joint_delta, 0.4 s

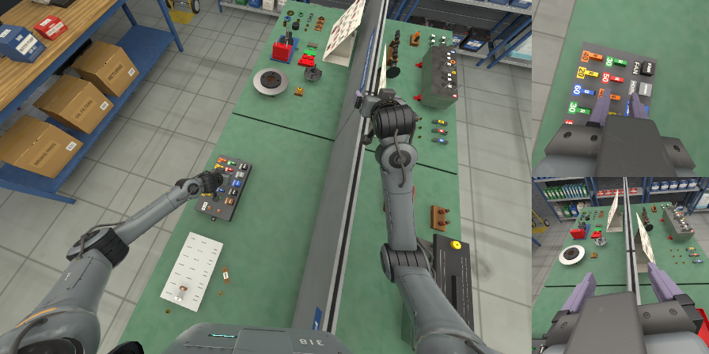R joints 25 20 -11 105 0 -70 21, 684 -314 511, 85 -19 -49, -16 -98 9, 94. L joints 28 36 -60 76 -19 -32 68, 556 215 109, 53 -14 -83, -23 -97 2, 35. Torso joints 716. Base. Camera 216 3 974, 36 2 -93, 6 -100 0

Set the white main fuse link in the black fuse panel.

R501500500501500498500500 L401567529677438387635500 T499 B500500500
